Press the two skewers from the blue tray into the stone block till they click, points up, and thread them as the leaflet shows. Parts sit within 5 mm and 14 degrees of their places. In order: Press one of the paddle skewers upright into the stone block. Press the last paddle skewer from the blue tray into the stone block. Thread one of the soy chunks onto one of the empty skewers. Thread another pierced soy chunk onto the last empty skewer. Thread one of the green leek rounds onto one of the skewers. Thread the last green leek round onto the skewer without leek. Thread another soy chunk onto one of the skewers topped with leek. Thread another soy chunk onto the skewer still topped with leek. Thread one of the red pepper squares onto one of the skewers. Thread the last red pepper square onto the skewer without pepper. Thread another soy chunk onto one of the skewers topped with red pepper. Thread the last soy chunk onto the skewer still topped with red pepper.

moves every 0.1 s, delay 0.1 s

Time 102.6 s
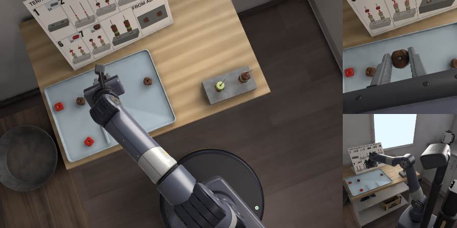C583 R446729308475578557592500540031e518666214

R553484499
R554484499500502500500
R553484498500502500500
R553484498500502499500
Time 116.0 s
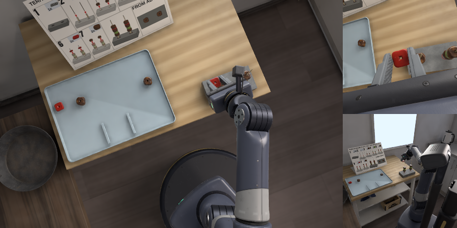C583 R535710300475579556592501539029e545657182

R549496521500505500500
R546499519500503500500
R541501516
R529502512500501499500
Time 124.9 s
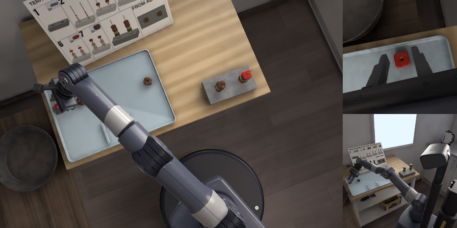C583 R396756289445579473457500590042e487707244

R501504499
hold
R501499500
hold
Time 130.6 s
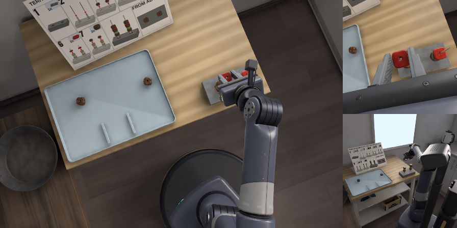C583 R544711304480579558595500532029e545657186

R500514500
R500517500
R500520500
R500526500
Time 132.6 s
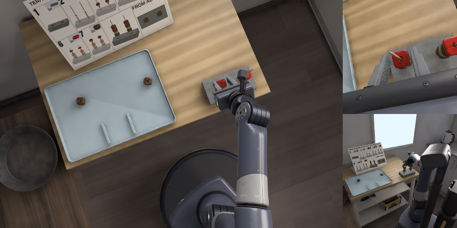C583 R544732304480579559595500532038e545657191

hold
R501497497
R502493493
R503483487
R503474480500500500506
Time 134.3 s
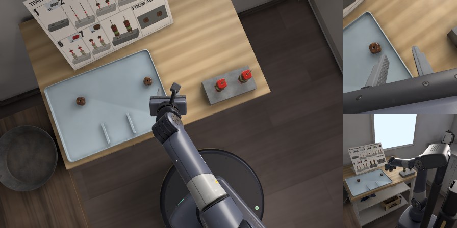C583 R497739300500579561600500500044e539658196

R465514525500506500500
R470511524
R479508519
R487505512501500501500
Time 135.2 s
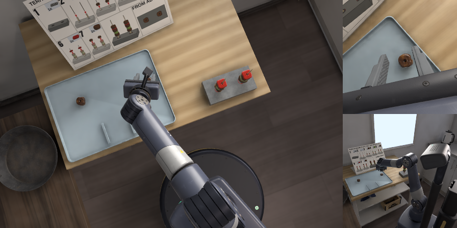C583 R480746314505579561600500492044e523665215

hold
R501499499
hold
R501499500
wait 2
R501504499
R501510499
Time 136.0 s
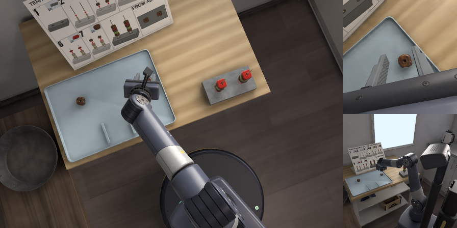C583 R480746314505579562600500492044e523665215

R501516499
R501519499
R500519499
R500517499
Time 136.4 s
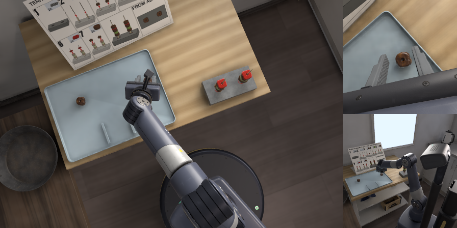C583 R481753313505579562600500492044e522666217

R501513499
R501509500
R501505500
hold
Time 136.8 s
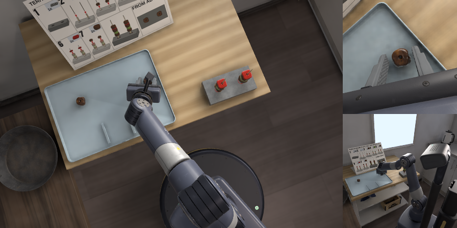C583 R480759313505579562600500492044e520667219

hold
R501499500500500500484
hold
hold
hold
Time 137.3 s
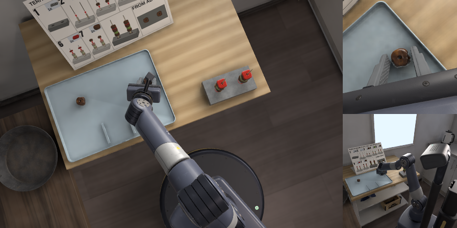C583 R481759313505579561600500492035e520667220

hold
R500499499
R500499499500500500496
hold
hold
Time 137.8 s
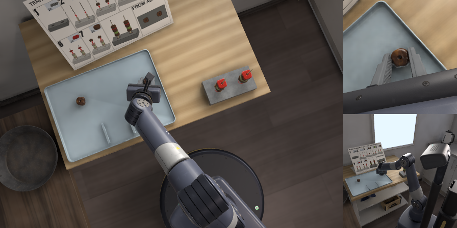C583 R480759313505579561600500492031e520667219

R501493500
R501485500
R504472500
R508462500
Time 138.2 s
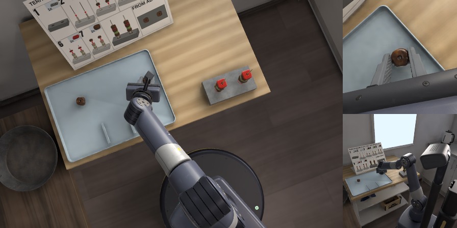C583 R481755313505579561600500492031e521667218

R518457499500498500500
R530458499500495500500
R538462500500494500500
R542467500500493500500
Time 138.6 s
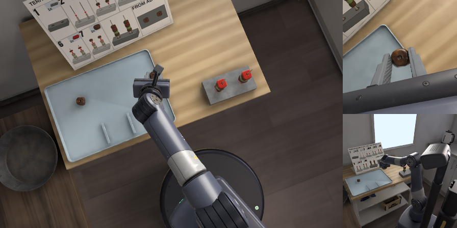C583 R490737313502579562600500497031e529662210

R544471500500492500500
R547473500500492500500
R547476499500493499500
R548476499500492499500
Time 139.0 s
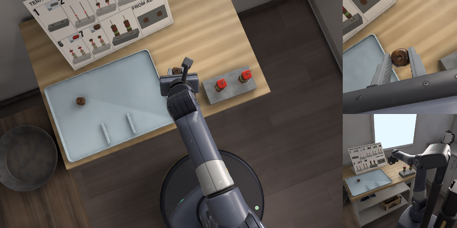C583 R510724313494579561600501509031e539658200

R549477499500492499500
R549480500500492499500
R549482500500492500500
R550483500500492500500
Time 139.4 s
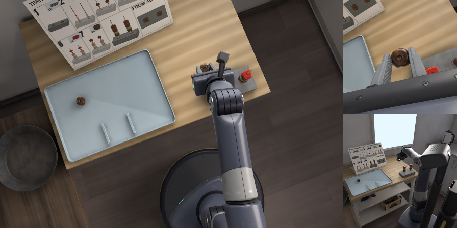C583 R531715312487579560598500521031e544658193

R550486499500493499500
R551489500500493499500
R548493500500495499500
R544497500
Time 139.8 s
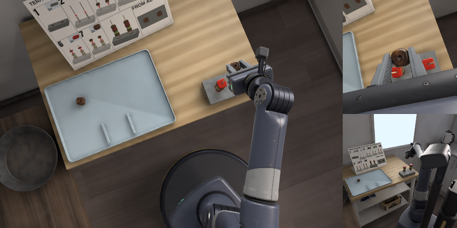C583 R554709311480579559595500532031e546658194

R531501500499499500500
R519502500
R508502500
hold
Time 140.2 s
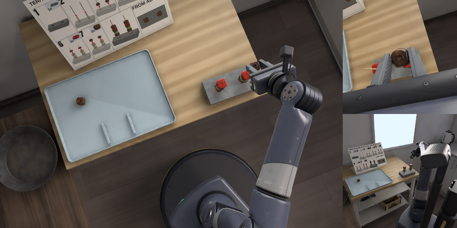C583 R566709311479579558594501534031e549658198

R500499500
hold
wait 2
R499500499
R499501499
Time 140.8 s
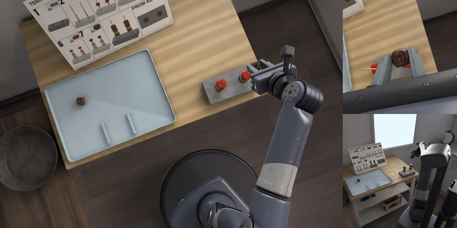C583 R566709311479579558594501533031e549658198

R499500500
hold
R500500500
hold
R500503500
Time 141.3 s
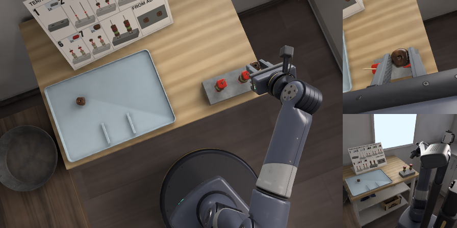C583 R565709311479579558594501533031e549658198

R500507500
R500511500
R500515499
R500520499
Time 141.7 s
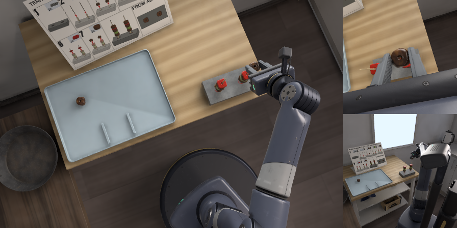C583 R565712311479579558594501533031e549658198

R500526500
R500527500
R500525500
R500519500
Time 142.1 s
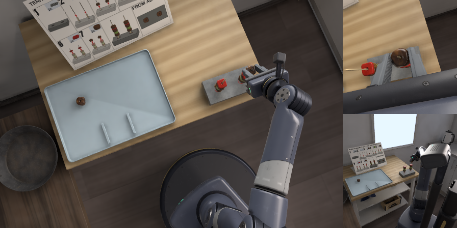C583 R565723311479579558594501533031e550658199

R500513500
R500508499
hold
hold
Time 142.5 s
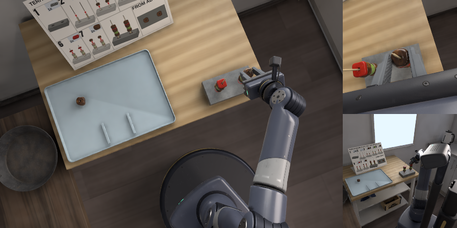C583 R565729311479579558594501533031e550659201

hold
R500501500500500500515
R500501500500500500509
hold
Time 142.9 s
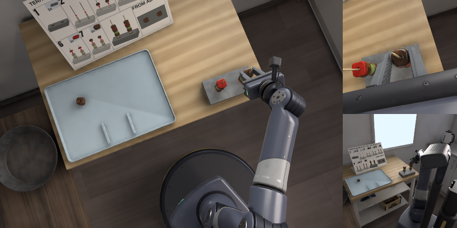C583 R565729311479579558594500533037e550659201

hold
R500499499
R501494496
R502488491
R502479483
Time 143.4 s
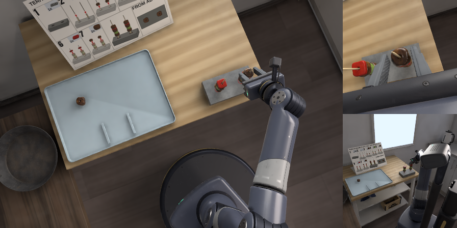C583 R566729310479579558594501533040e550658200

R497472476500500500504
R480476474500501499500
R462487477500502499500
R452496482500503500500
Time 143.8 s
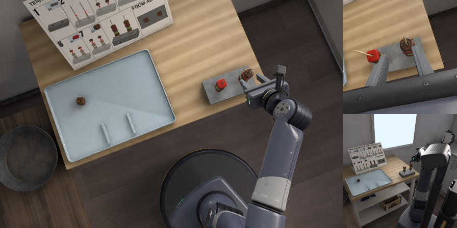C583 R562719301480579558594500533044e546657189

R448502486500504501500
R449506489500504501500
R448508491499505500500
R448509492499505500500
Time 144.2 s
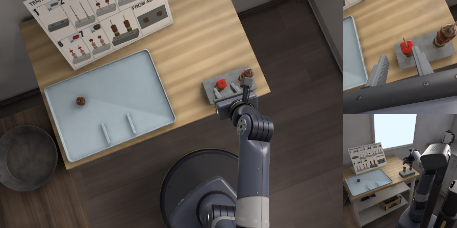C583 R540719295483579560596500527044e544658177

R447510492500505501500
R449510492500504501500
R449510493500504501500
R448510493500505501500
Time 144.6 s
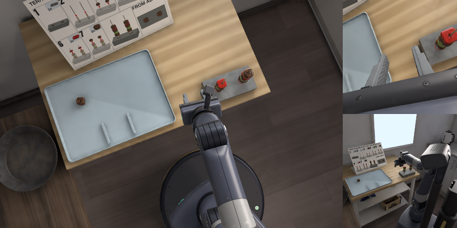C583 R520723292488579560598500520044e547658177

R447510493500505501500
R448510493500505501500
R448511492500505501500
R449510492500505501500
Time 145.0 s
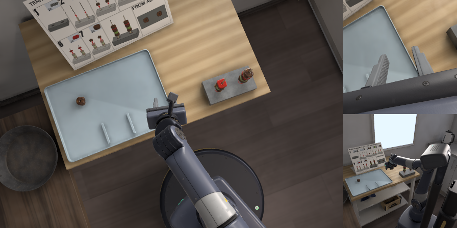C583 R494728289493579561599500512044e544657187

R449510493500505501500
R448511494499504500500
R448511495499504500500
R449510496500505501500
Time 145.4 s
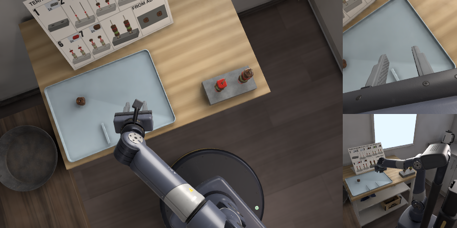C583 R471732286498579561600499505044e532659197

R449511498500505501500
R450512501500504501500
R450512504500504500500
R450513508500504500500
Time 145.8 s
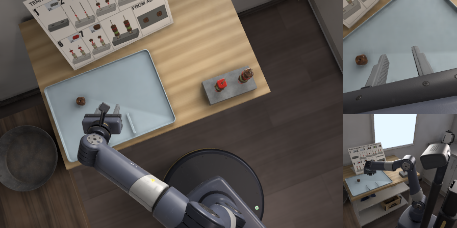C583 R448737286502579561600500497044e514665206

R452514511500503501500
R457513515
R463511518
R475508515501500500500
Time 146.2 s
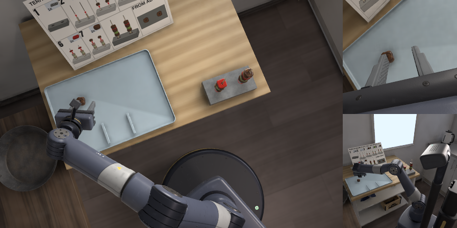C583 R426744291505579561600500492044e495678214

R486505509
R494501504
hold
hold
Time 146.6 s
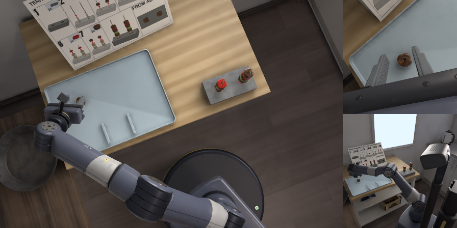C583 R418747296505579561600500492044e487685218

hold
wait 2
R502498500
R503498500
hold
